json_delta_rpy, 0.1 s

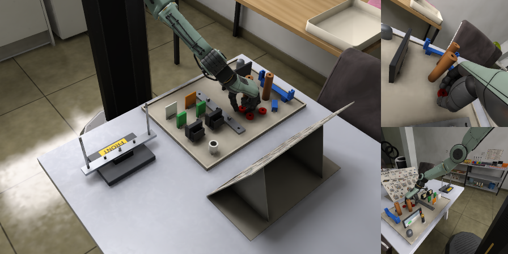R 383 500 788, 0 -1 -100, -12 99 0, 21, tips 20 37 149, 30 77 150, 8 77 151, -14 48 74. Base. Camera 1455 265 1778, -70 3 -71, 4 100 1

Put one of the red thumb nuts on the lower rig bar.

{"arm": {"position": {"x": 0.0, "y": 0.1, "z": 0.7}, "grip": 0.06, "ring": {"ring_x": 0.0, "ring_y": 0.5, "ring_z": -1.0}}}
